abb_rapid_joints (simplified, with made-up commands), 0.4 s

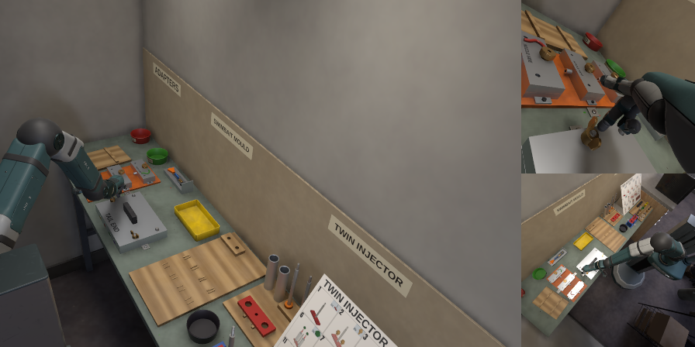R joints 45 51 101 -27 5, 537 -453 54, 25 -18 -95, 62 -72 30, 0, tips 52 87 90, 16 55 126, 6 44 75. Torso joints 628. Base. Camera -711 -75 1069, 63 -53 -57, -58 -81 12
MoveAbsJ [45.1,51.4,101.0,-26.9,5.1], v10, fine, tool0;
g_MoveTo 0.0;
Set_thumb [51.9,87.0,90.2];
Set_index [15.9,54.5,125.9];
Set_middle [6.1,43.6,74.6];
Set_torso [628.4];
Set_base [0.0,0.0,0.0];

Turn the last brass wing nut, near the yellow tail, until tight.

MoveAbsJ [44.8,48.2,109.1,-31.8,5.1], v100, fine, tool0;
Set_thumb [29.9,44.0,79.2];
Set_index [11.3,54.9,126.1];
Set_middle [6.0,43.7,75.1];
Set_base [-0.1,0.0,0.0];
